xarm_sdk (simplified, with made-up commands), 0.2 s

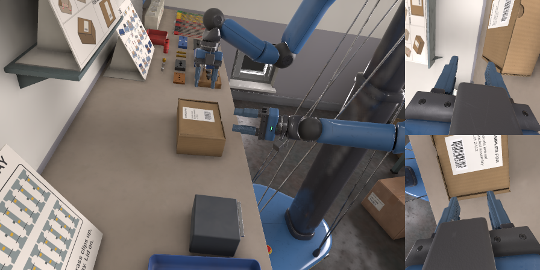R 471 -99 154, 0 26 -97, 100 2 1, 50. L 376 111 147, 96 -26 -13, -13 3 -99, 50. Base. Camera 595 841 623, -13 -79 -59, -99 5 15
right.set_servo_cartesian([470.6, -98.7, 154.3, 179.6, -15.0, 91.3])
right.set_gripper_position(455)
left.set_servo_cartesian([376.4, 111.2, 146.5, -97.7, -0.1, -104.9])
left.set_gripper_position(455)
base.move(0.0, 0.0, 0.0)

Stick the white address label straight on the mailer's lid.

finish()
